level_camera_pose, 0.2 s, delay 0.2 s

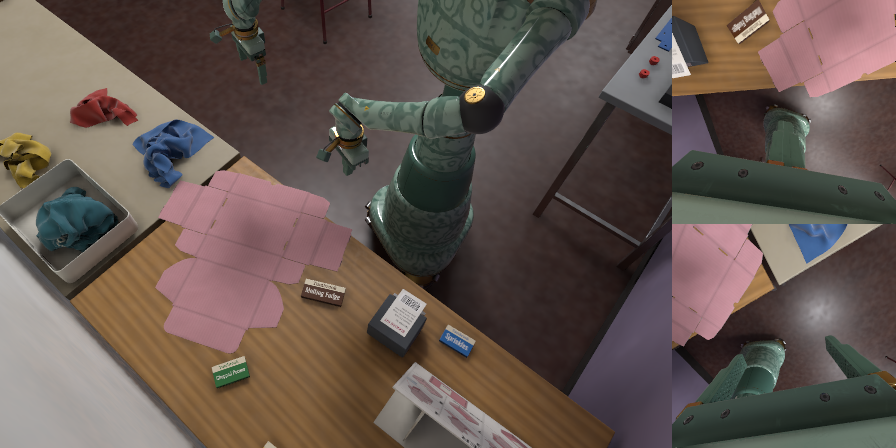R -246 1008 1115, -1 100 0, -56 0 83, 110. L 28 1031 763, 0 100 -1, -52 0 85, 0. Base. Camera 1334, 0 86 50, 100 0 0
R438752529499600500444500583110 L507758441500600499448500585000 B500500500

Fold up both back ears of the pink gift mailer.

L500751437499600500445500583001
